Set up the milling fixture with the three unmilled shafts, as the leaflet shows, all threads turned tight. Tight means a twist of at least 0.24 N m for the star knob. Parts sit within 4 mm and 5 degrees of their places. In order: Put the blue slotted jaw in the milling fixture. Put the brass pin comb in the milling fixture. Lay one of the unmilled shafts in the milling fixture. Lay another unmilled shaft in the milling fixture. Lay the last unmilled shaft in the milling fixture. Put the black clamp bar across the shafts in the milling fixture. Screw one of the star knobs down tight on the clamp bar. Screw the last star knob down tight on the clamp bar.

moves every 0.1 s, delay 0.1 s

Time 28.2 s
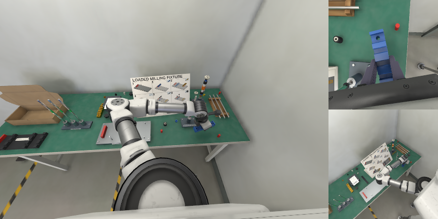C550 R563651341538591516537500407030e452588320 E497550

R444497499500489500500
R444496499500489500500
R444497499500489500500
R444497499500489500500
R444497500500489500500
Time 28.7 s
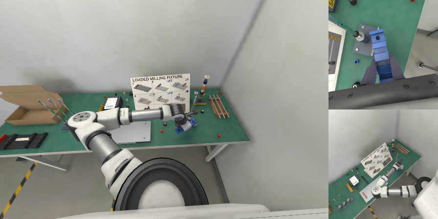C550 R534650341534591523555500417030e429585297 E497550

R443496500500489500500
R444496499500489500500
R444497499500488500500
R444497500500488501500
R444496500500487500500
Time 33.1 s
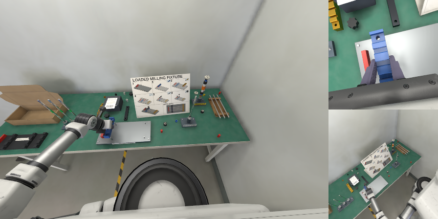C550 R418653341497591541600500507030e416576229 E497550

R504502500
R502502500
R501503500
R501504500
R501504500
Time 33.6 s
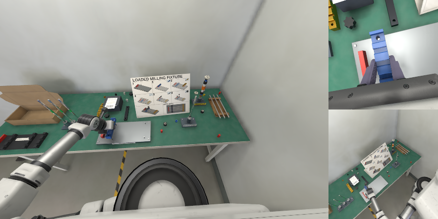C550 R419656341497591541600500507030e416578230 E497550

R500503500
R500504499500500499500
R500504499
R500504500
R500503500
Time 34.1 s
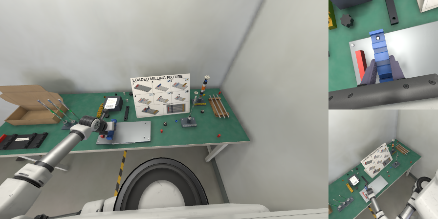C550 R419659341498591540600499507030e416579231 E497550

R500503500
R500503499
R501504499
R501504499
R500504500
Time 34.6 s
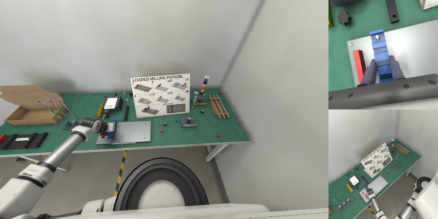C550 R419662341498591541600499507030e416581231 E497550

R500504500
R500504500
R500503499
R500503499
R500503499
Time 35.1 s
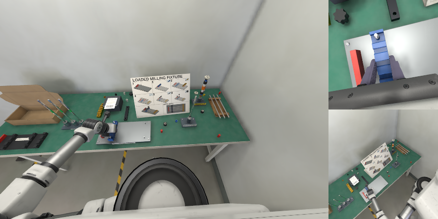C550 R419665341498591541600499507030e416583231 E497550

R500504500
R500504500
R501503500
R501501499
hold
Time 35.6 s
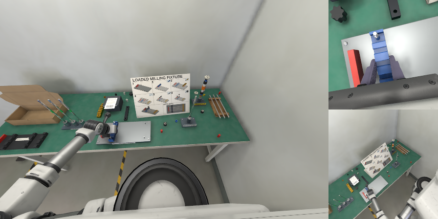C550 R419667341497591541600500507030e416584232 E497550

hold
R500498500500500500500
hold
hold
hold
R500500500500500500516
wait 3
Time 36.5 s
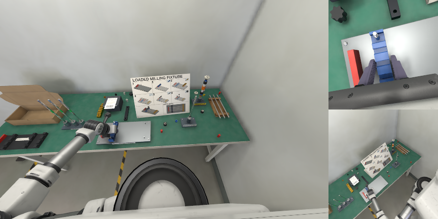C550 R419667341497591541600500507046e416584232 E497550

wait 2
R500497500
R500489499
R500479499
R498468501
R492465508499499502500
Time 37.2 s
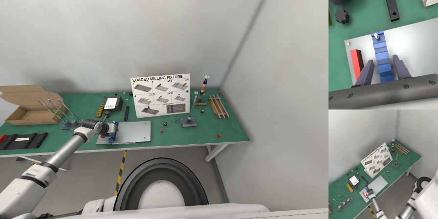C550 R419660341497591541600500507046e416579231 E497550

R480472521499499506500
R470482531499498508500
R465490536499498507500
R465494537499499505500
R465495537500499503500
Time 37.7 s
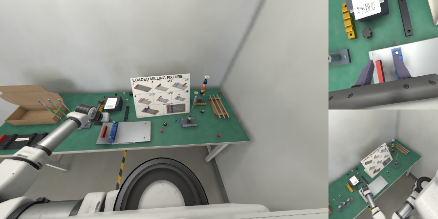C550 R406649354487591539599510509046e414573246 E497550

R466496538502500501500
R466497538502500500500
R467497537503500498500
R469496536503501496500
R471497534503501495500
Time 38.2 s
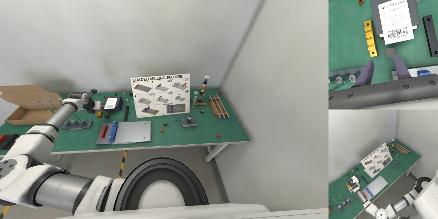C550 R388647374488590541599509510046e416579266 E497550

R474499531503501495500
R479505524503501496500
R487513516502501497500
R492515509
hold
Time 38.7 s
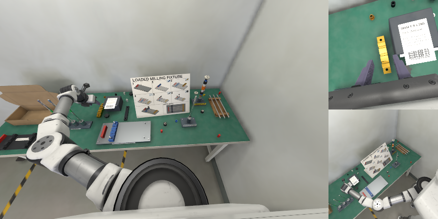C550 R377649387497589545600500508046e422586283 E497550

R498502500501500500500
R500500499
hold
R500504500500500500496
R500513498
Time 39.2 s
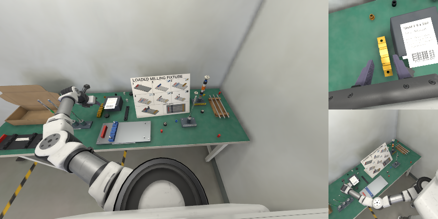C550 R376651388497589545600500508046e422587283 E497550

R501524497
R501531498
R500533500
R500530502
R500525503
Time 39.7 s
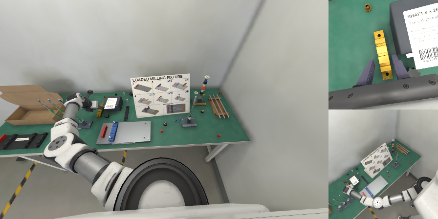C550 R377665387497589546600500507042e424594285 E497550

R499518504
R500512504
R500505502
hold
hold
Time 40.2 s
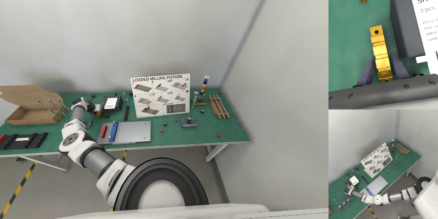C550 R377672389497589546600500507042e427597289 E497550

R499500500500500501460
R500500500500500501460
R500500500500500500460
hold
R500500500500500500465
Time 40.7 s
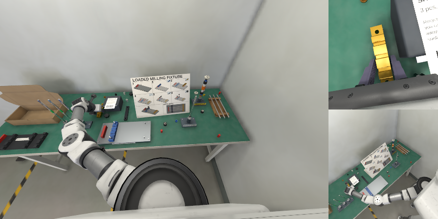C550 R377672389496589546600500507028e427597289 E497550

hold
R500496500
R500485500
R500469500
R500453501
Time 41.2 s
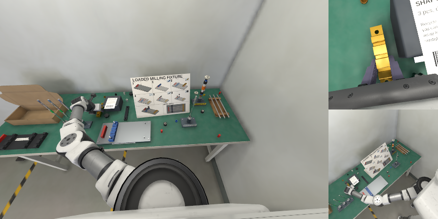C550 R377666388496589545600500508028e425594286 E497550

R500445500
R501443500
R508450496
R525466487
R539483478
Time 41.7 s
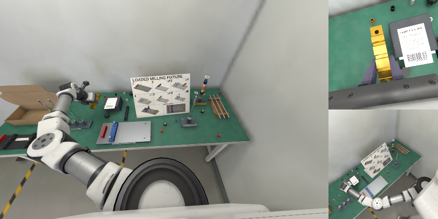C550 R381642386496589545600501508028e419580277 E497550

R547495474
R548500474
R548504474
R548504474
R548505474
